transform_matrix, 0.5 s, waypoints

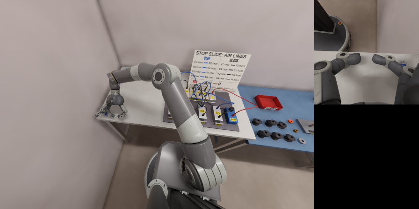R 273 536 854, -64 -5 -77, -7 100 0, 23, tips 0 -24 158, 30 125 157, 0 22 160, -30 125 157. Base. Head 13 57. Camera 8 171 1545, 53 12 -84, 22 -98 0
matrix: -0.767 -0.073 -0.638 0.273 -0.055 0.997 -0.049 0.536 0.640 -0.002 -0.769 0.854; gripper: 0.023; thumb: 0.000 -0.024 0.158; index: 0.030 0.125 0.157; middle: 0.000 0.022 0.160; ring: -0.030 0.125 0.157
base: 0.000 0.000 0.000
head: 0.220 0.997

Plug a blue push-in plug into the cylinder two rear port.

matrix: -0.769 -0.070 -0.635 0.273 -0.054 0.998 -0.044 0.537 0.637 0.000 -0.771 0.846; index: 0.030 0.126 0.156; middle: 0.000 0.023 0.160; ring: -0.030 0.124 0.157
base: 0.000 0.000 -0.001
head: 0.214 0.997
